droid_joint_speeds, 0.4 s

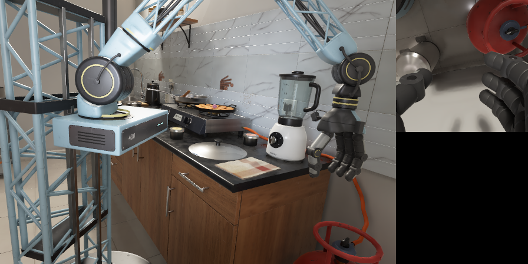R joints -13 36 -9 100 7 45 -30, 730 73 921, -1 -1 -100, 86 51 -2, 68, tips 0 -53 176, 30 38 178, 0 38 179, -30 38 179. Torso joints 480. Base. Camera 506 -667 1157, -22 95 -23, 97 24 7

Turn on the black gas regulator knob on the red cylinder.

[-0.30, 0.42, -0.29, -0.38, 0.38, 0.05, 1.19, 0.73, 0.000, 0.033, 0.000, 0.000, -0.017, 0.000, 0.000, -0.020, 0.000, 0.000, -0.018, 0.000, 0.000, 0.000, 0.000, 0.000]
